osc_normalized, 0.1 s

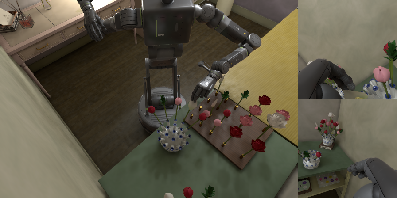R 94 -376 419, 26 44 -86, 96 -10 25, 96, tips 15 -12 123, 21 106 124, 4 106 125, -13 107 122, -28 104 102. L 471 102 246, 50 -42 -76, -51 56 -65, 15, tips 16 -28 124, 24 -58 125, 7 -59 126, -10 -42 57, -22 -41 52. Base. Camera 1012 -153 1092, -55 1 -83, 7 100 -3

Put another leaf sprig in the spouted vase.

[-0.001, 0.002, 0.001, 0.000, 0.000, 0.000, -1.00, 0.000, 0.000, 0.000, 0.000, 0.000, 0.000, 0.000, 0.000, 0.000, 0.000, 0.000, 0.000, 0.000, 0.000, 0.000, -0.028, 0.061, 0.030, -0.003, 0.041, 0.057, 0.05, 0.000, 0.034, 0.000, -0.006, -0.036, 0.000, 0.000, -0.030, 0.004, 0.000, -0.002, 0.023, 0.006, 0.006, 0.022, 0.000, 0.000, 0.000]
